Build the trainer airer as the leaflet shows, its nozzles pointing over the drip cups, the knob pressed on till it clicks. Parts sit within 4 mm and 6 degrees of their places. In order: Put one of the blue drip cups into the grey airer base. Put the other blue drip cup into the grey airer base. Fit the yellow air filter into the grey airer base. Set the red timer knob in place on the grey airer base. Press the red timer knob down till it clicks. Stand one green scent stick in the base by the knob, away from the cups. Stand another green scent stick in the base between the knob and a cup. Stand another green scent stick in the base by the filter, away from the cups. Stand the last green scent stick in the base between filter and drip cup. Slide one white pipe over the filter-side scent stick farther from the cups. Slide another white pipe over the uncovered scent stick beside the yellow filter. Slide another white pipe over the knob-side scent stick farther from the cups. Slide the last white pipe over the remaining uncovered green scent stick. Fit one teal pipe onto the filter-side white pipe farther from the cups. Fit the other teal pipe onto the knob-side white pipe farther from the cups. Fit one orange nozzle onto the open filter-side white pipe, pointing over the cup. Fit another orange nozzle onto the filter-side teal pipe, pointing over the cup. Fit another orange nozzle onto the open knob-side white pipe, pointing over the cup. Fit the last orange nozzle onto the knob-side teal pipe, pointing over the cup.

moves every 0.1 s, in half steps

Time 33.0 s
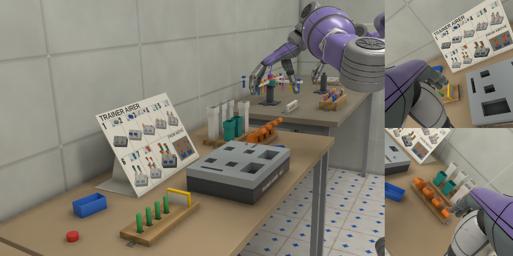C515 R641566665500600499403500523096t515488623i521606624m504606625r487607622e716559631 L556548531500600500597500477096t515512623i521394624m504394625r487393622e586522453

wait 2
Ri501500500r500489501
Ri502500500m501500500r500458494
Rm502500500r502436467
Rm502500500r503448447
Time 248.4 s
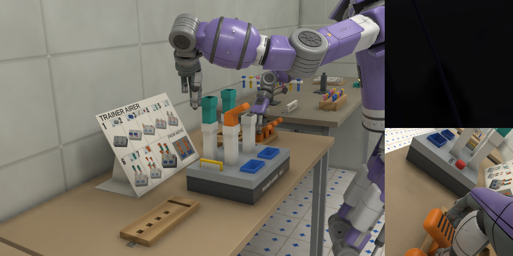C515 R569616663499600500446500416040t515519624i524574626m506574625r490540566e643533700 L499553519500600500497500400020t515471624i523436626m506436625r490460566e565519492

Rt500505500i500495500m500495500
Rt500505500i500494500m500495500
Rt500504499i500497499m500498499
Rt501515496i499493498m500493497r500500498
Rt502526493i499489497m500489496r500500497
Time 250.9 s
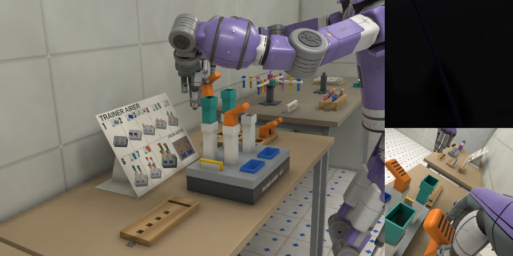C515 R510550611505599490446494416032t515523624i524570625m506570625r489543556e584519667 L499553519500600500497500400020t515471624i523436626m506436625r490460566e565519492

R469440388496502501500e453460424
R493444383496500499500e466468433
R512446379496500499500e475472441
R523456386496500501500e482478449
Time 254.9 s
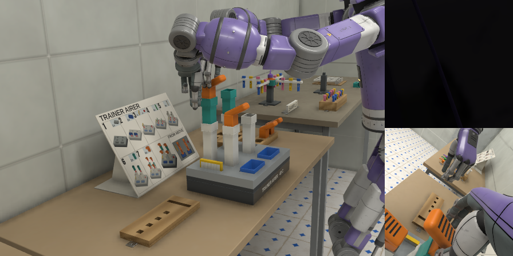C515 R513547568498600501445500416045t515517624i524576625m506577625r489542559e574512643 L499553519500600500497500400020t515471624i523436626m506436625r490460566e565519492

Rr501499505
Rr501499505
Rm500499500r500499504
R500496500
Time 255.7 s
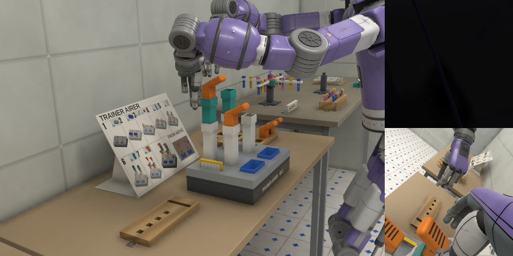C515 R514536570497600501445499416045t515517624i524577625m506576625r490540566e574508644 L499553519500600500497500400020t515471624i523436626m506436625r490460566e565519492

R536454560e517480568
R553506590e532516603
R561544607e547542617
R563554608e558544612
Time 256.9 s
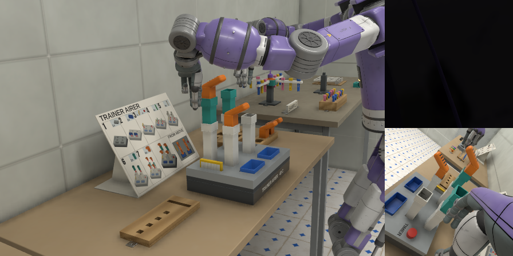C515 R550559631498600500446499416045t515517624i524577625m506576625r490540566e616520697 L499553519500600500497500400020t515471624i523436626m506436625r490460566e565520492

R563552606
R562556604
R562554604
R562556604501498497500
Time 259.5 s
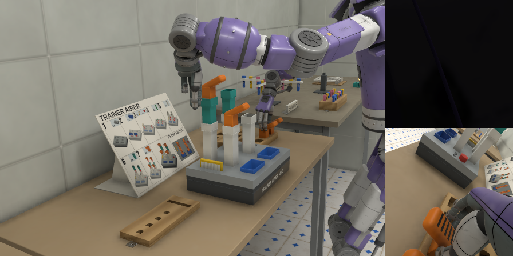C515 R577617676499600500446500416037t515521624i524572625m506572626r490540566e647526703 L499553519500600500497500400020t515471624i523436626m506436625r490460566e565519492

Rt500499500i500495500m500499500
Rt500501500i499499500m500499500
Rt501513497i499496499m500495498r500500498
Rt502525494i498492498m499489496r500500497
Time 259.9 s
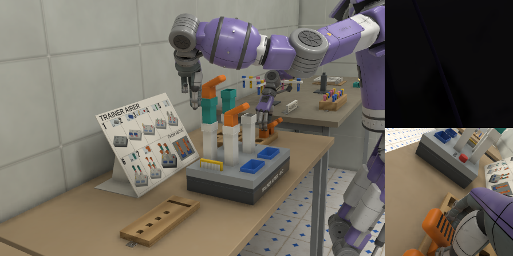C515 R577617676499600500446500416035t515520625i524570626m506571626r490540566e647526703 L499553519500600500497500400020t515471624i523436626m506436625r490460566e565519492

Rt503530491i498487497m499486495
Ri499486496r500500497
R500488500t502528491i499485496m500485494r500500497
R500466500
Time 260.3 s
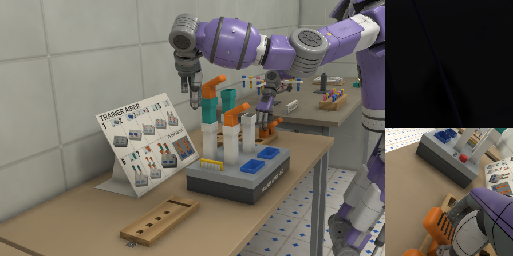C515 R577616676499600500446500416032t516523624i524570625m506570625r490541562e647526703 L499553519500600500497500400020t515471624i523436626m506436625r490460566e565519492

R495438491m500485495r500500497
R489414472497500499500
R481408445
R472416419495500497500r500501497
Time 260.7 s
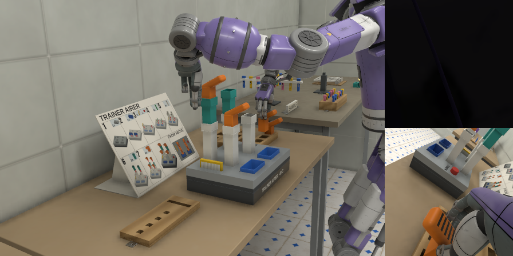C515 R575601671500600499446499416032t516523624i524570625m507570625r490541559e650519705 L499553519500600500497500400020t515471624i523436626m506436625r490460566e565519492

R464426398
R463432394495500497500
R463432394493500498500r500501499e448508495
R465432396493500498500
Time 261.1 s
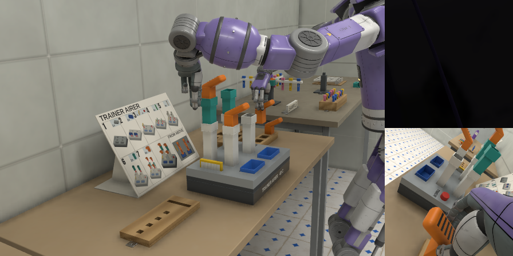C515 R568586650501600496446497416032t516523624i524570625m507570625r490542556e642520704 L499553519500600500497500400020t515471624i523436626m506436625r490460566e565519492

R465432394493500498500
R462430392493500498500
R462432392493500498500
R463432394493500498500
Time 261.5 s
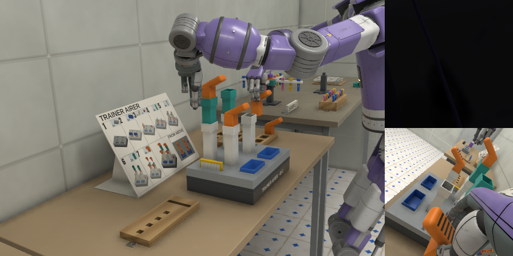C515 R560572628503600492446494416032t516523624i524570625m507570625r490542556e627523700 L499553519500600500497500400020t515471624i523436626m506436625r490460566e565520492

R463432394493500498500e406500460
R463432396494500500500e405492452
R463432396494500500500e407490445
R463434394494500500500e407488437
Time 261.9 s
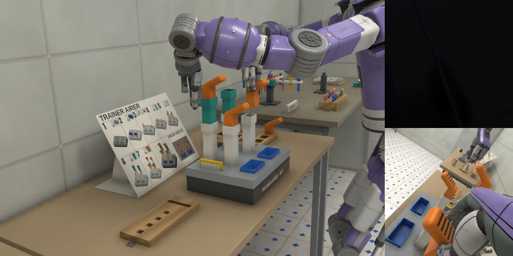C515 R552558606504599488446491416032t516523624i524570625m507570625r490542556e607523691 L499553519500600500497500400020t515471624i523436626m506436625r490460566e565519492

R469460409495500497500
R477496432
R485526459
R494542481498502501500
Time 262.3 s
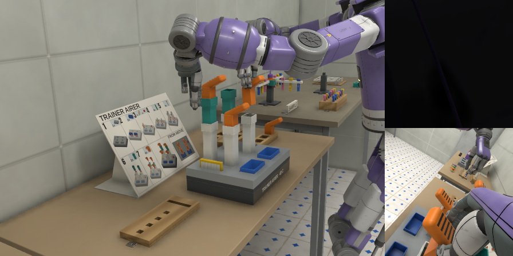C515 R547555591505599486446491416032t516523624i524570625m507570625r490542556e595523681 L499553519500600500497500400020t515471624i523436626m506436625r490460566e565520492

R501536496
R501518502498500501500
R500504500
hold
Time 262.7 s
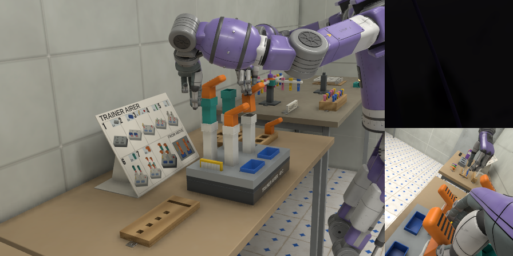C515 R547560590505599485446490417032t516523624i524570625m507570625r490542556e596526680 L499553519500600500497500400020t515471624i523436626m506436625r490460566e565520492

hold
R500506500501500502500
R498512501499500503500
R498516501499500503500
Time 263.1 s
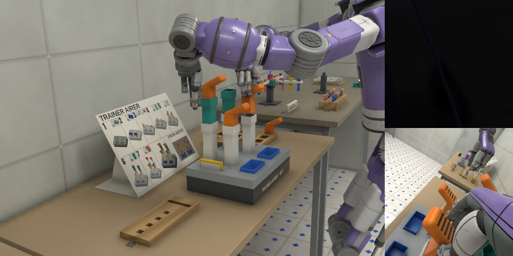C515 R547561590504599484446489417032t516523624i524570625m507570625r490542556e596527680 L499553519500600500497500400020t515471624i523436626m506436625r490460566e565520492

R498514501
R501508502
R499504504
R500502506
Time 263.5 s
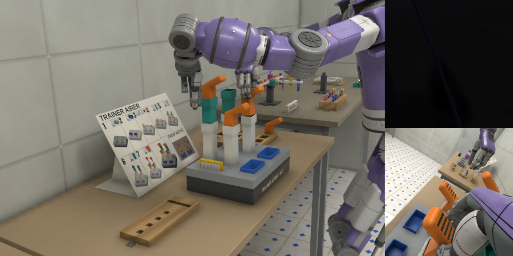C515 R547563590503599484446488417032t516523624i524570625m507570625r490542556e597528681 L499553519500600500497500400020t515471624i523436626m506436625r490460566e565520492

R499502504
R501506497507500502500
R503512489514500504500
R506518479521500506500
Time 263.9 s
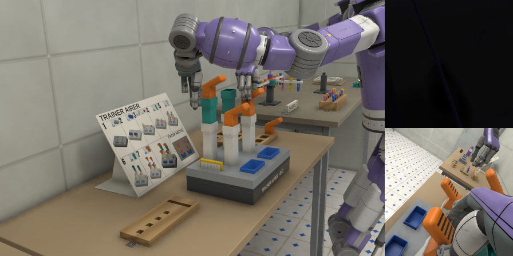C515 R547565590502600490446493416032t516523624i524570625m507570625r490542556e596528680 L499553519500600500497500400020t515471624i523436626m506436625r490460566e565520492

R506520479521500508500
R504518486514500506500
R501514496
R500512500
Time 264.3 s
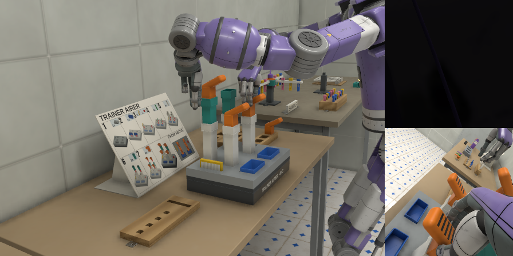C515 R547568588498600499446498416032t516523624i524570625m507570625r490542556e593528676 L499553519500600500497500400020t515471624i523436626m506436625r490460566e565520492

R500508500
R500504500
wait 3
Rt500514497i499493499m499492498
Rt499500500i500499500m500499500
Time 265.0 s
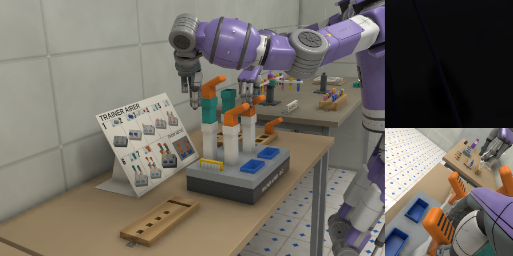C515 R547569588498600499446498416033t515523624i524571626m507570626r490542556e593528676 L499553519500600500497500400020t515471624i523436626m506436625r490460566e565520492

Rt500499500i500501500m500501500
Rt500499500i500502500m500502500
Rt500499500i500503500m500502500
Rt500498500i500503500m500503500
Rt500495500i500504500m500505500r500499504
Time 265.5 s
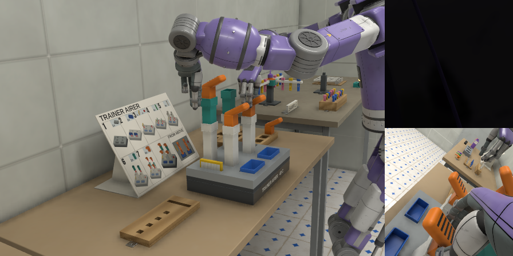C515 R547569588498600499446498416040t515519624i524574626m507574626r490542556e593528676 L499553519500600500497500400020t515471624i523436626m506436625r490460566e565520492

Rt500497500r500498506
Rm500502500r500498506
Rr500499506
hold
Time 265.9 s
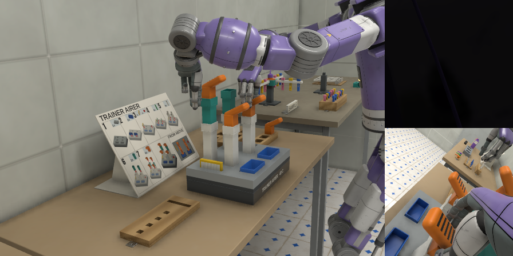C515 R547569588498600499446498416045t515517624i524576626m507577626r490540564e593528676 L499553519500600500497500400020t515471624i523436626m506436625r490460566e565520492

Rr500500503
R500486500
R500464500
R502438508e494460508
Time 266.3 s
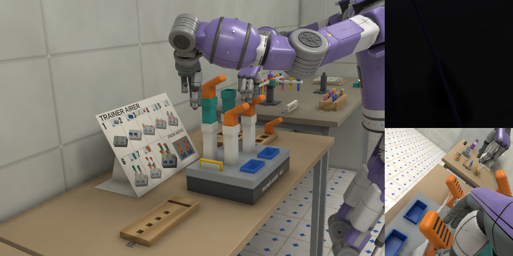C515 R547565588498600499446498416045t515517624i524576626m507577626r490540566e593527676 L499553519500600500497500400020t515471624i523436626m506436625r490460566e565520492

R509412522
R521430552
R533490586
R541536611
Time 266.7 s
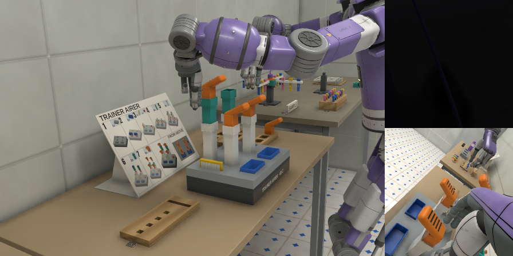C515 R552556601498600499446498416045t515517624i524577626m507577626r490540566e598520684 L499553519500600500497500400020t515471624i523436626m506436625r490460566e565519492

R543556617501500497500
R542558615
R542560615
R542560615e612484549
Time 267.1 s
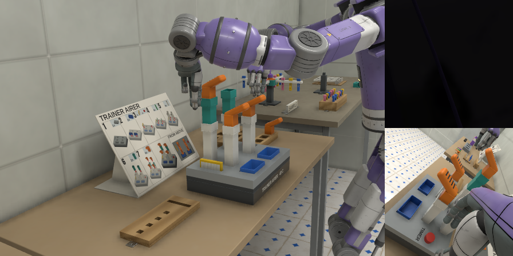C515 R561568624499600499446499416045t515517624i524577626m507577626r490540566e621522699 L499553519500600500497500400020t515471624i523436626m506436625r490460566e565519492

R542560613
R542558613
R542558615
R543560617502500499500
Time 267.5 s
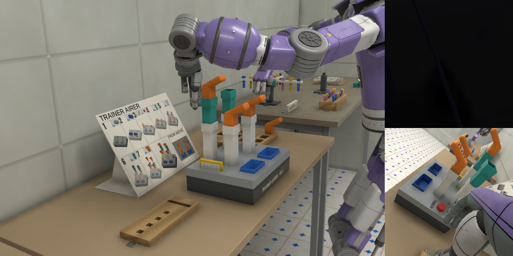C515 R570580648499600499446498416045t515517624i524577626m507577626r490540566e642517705 L499553519500600500497500400020t515471624i523436626m506436625r490460566e565520492

R542560615
R542560615
R541558611
R542558613
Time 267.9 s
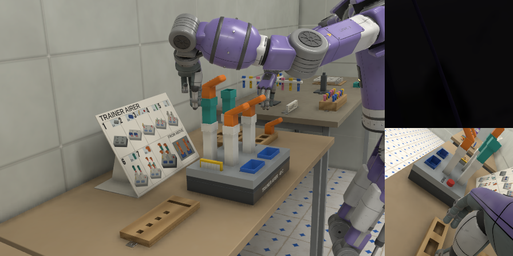C515 R579592671499600499446499416045t515517624i524577626m507577626r490540566e654513706 L499553519500600500497500400020t515471624i523436626m506436625r490460566e565520492

R542558613501500497500
R535558598
R524556570
R515558541
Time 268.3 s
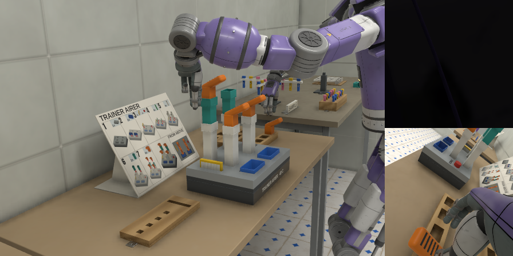C515 R586604689500600499446500416045t515517624i524577626m507577626r490540566e656513706 L499553519500600500497500400020t515471624i523436626m506436625r490460566e565520492

R507558517
R501558504
R497552499e478524496
R499538498
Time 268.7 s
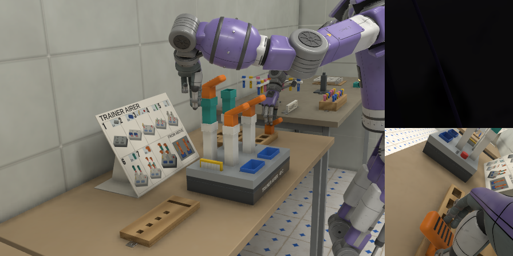C515 R586615690500600500446500416045t515517624i524577626m507577626r490540566e652519705 L499553519500600500497500400020t515471624i523436626m506436625r490460566e565520492

R500516500
hold
R500500500
hold
Rt500505500i500494500m500494500
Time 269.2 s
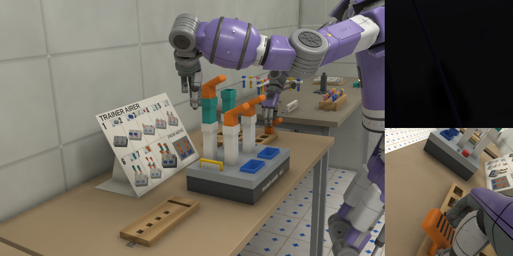C515 R586616690500600500446500416045t515517624i524576626m507577626r490540566e651520705 L499553519500600500497500400020t515471624i523436626m506436625r490460566e565520492

hold
Rt500505500i500494500m500494500
Rt500504500i500494500m500494500
Rt500501500i500498500m500498499
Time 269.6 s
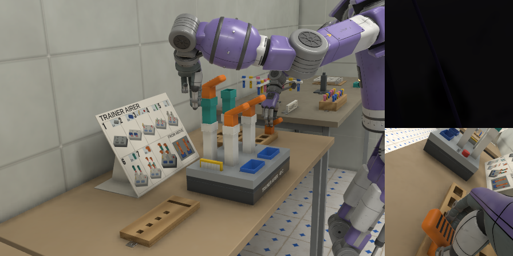C515 R586616690500600500446500416035t515520625i524570626m507570626r490540566e651520705 L499553519500600500497500400020t515471624i523436626m506436625r490460566e565520492

Rt501512497i499494498m499494497r500500499
Rt502523494i498490497m499490496r500500497
Rt503530491i498486496m499487495
R500488500r500500497
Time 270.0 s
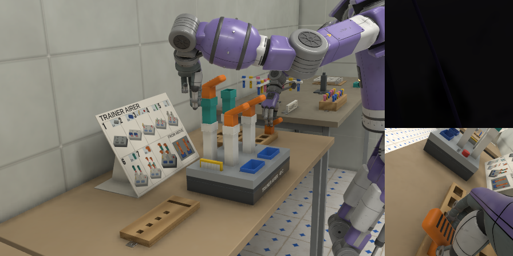C515 R586616690500600500446500416032t516522624i524570625m506569625r490540563e651520705 L499553519500600500497500400020t515471624i523436626m506436625r490460566e565520492

R500468500t502529491i498485496m500486495r500500497
R496440493
R488414481r500500497
R474404458498498501500
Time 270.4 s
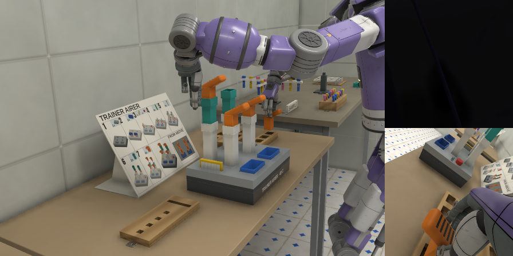C515 R584602688500600500446500416032t515522624i523569625m507569625r490540560e655515706 L499553519500600500497500400020t515471624i523436626m506436625r490460566e565520492

R458412433496500499500r500501497
R449422417495500497500
R445426412495500497500
R445422410495500497500r500501498
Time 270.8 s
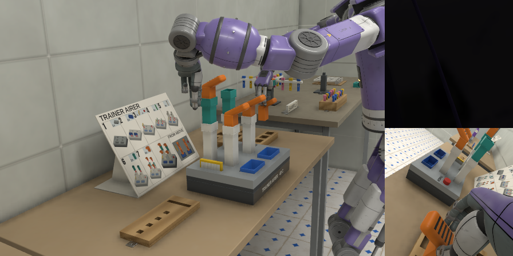C515 R574586671501600497446498416032t515522624i523569625m507569625r490541557e653513706 L499553519500600500497500400020t515471624i523436626m506436625r490460566e565520492

R445424410496500499500
R447424412496500499500e446506496
R447424412494500500500r500501499
R445422410494500500500
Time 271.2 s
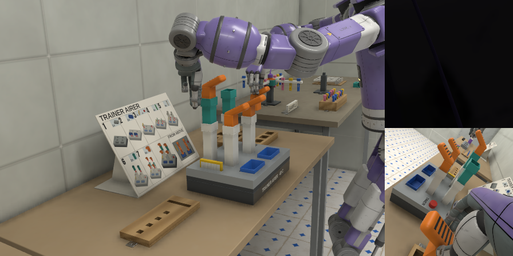C515 R563570653501600494446496416032t515522624i523569625m507569625r490542556e642514705 L499553519500600500497500400020t515471624i523436626m506436625r490460566e565519492

R447430412495500497500
R445424412495500497500
R445424412496500499500
R445424412494500500500e409486470
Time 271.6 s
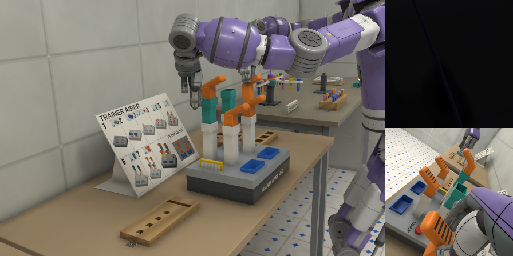C515 R552555634503600491446494416032t515522624i523569625m507569625r490543555e625516701 L499553519500600500497500400020t515471624i523436626m506436625r490460566e565519492

R445424410
R445424412496502499500
R445422412496502499500
R447424412496500499500
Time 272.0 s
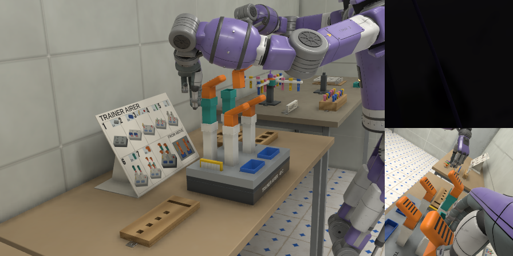C515 R540539616504599488446492416032t515522624i523569625m507569625r490543555e606512692 L499553519500600500497500400020t515471624i523436626m506436625r490460566e565520492

R447428412496500499500
R453454424496500499500
R465492442e457490455
R479526465496500501500e480506477
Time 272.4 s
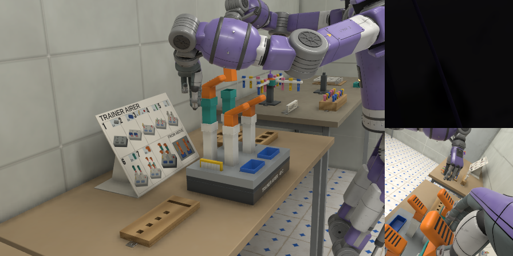C515 R532532602505599486446491416032t515522624i523569625m507569625r490543555e592507680 L499553519500600500497500400020t515471624i523436626m506436625r490460566e565520492

R489540485
R497536497
hold
hold
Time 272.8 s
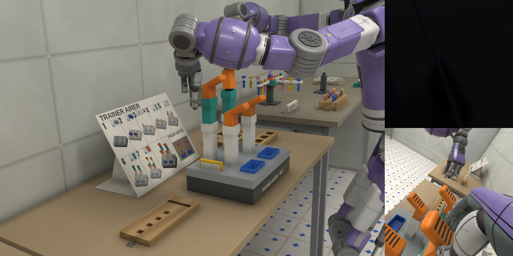C515 R531538600504599485446490416032t515522624i523569625m507569625r490543555e591510679 L499553519500600500497500400020t515471624i523436626m506436625r490460566e565520492

hold
R497500503
R495500504497502499500
R496504501
R498510501
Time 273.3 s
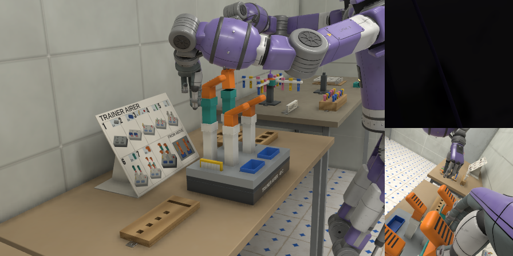C515 R530538601505599484445489417032t515522624i523569625m507569625r490543555e591511679 L499553519500600500497500400020t515471624i523436626m506436625r490460566e565520492

R499508503
R499504504
R500502506
R499502504502500499500
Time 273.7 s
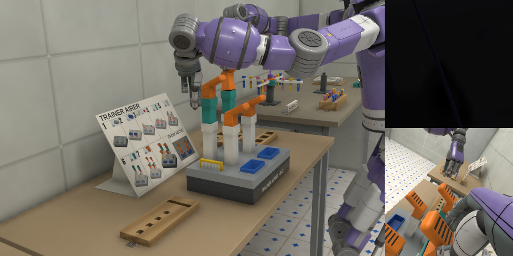C515 R530539602505599484445489417032t515522624i523569625m507569625r490543555e592511680 L499553519500600500497500400020t515471624i523436626m506436625r490460566e565520492

R501506496507500502500
R504510486514500504500
R507518481519498507500
R506520479521500508500
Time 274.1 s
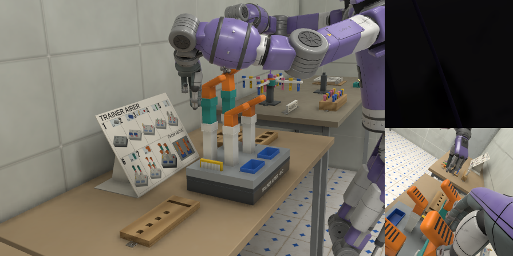C515 R530541600502600492446495416032t515522624i523569625m507569625r490543555e590510678 L499553519500600500497500400020t515471624i523436626m506436625r490460566e565520492

R505520484516500505500
R502514493
R502512499
R501508502
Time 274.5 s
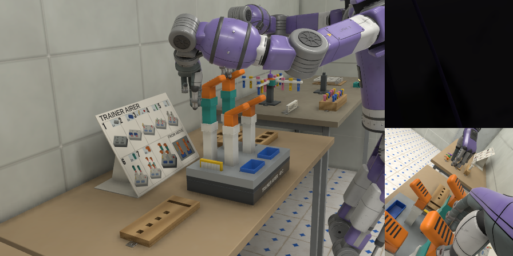C515 R531545598500600499446499416032t515522624i523569625m507569625r490543555e589509676 L499553519500600500497500400020t515471624i523436626m506436625r490460566e565520492

R500504500
hold
hold
Rt501529491i500486496m498487496
Rt501522494i500489497m499490497
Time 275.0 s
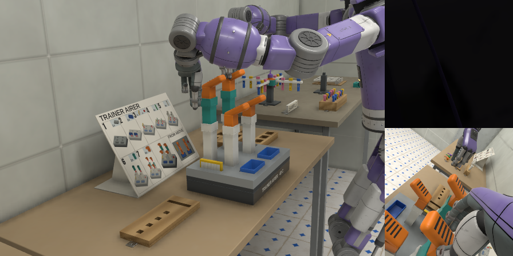C515 R531545598500600499446499416032t515522624i523569625m507569625r490543555e589510677 L499553519500600500497500400020t515471624i523436626m506436625r490460566e565520492

Rt500508498i500496499m500496499
Rt501500500i499501500m501500500
Rt501499500i499502500m500501500
Rt501499500i499502500m500502500
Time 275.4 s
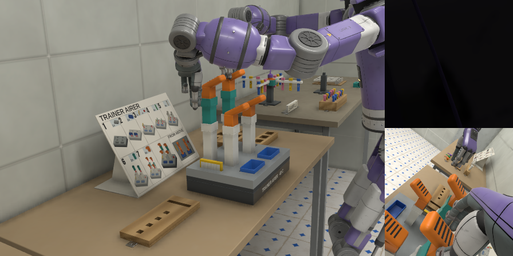C515 R531545598500600499446499416036t515520624i523571625m507570625r490543555e589510677 L499553519500600500497500400020t515471624i523436626m506436625r490460566e565520492

Rt500499500i500503500m500503500
Rt500496500i500505500m500506500r500499502
Rm500505500r500499505
R500498500t500498500r500499505
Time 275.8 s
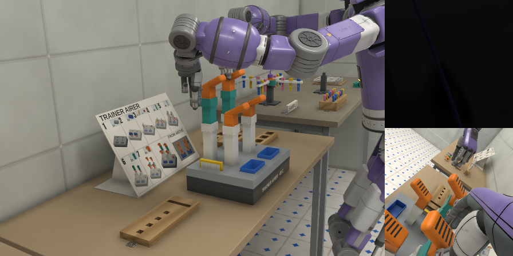C515 R531546598500600499446499416044t515517624i523575625m507576625r490542557e589510677 L499553519500600500497500400020t515471624i523436626m506436625r490460566e565520492

Rr500499505
Rr500499505
Rr500499505
R500496500i501500500
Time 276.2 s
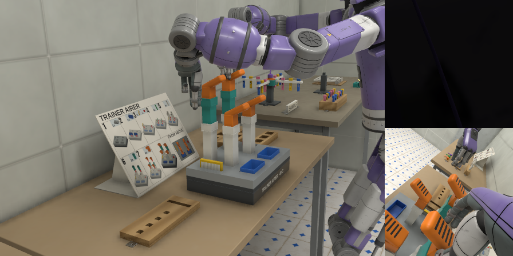C515 R531546598500600499446499416045t515516624i523576625m507577625r490541564e589510677 L499553519500600500497500400020t515471624i523436626m506436625r490460566e565520492

R500480500
R501456502r500500501
R508426506
R520414517e511452513
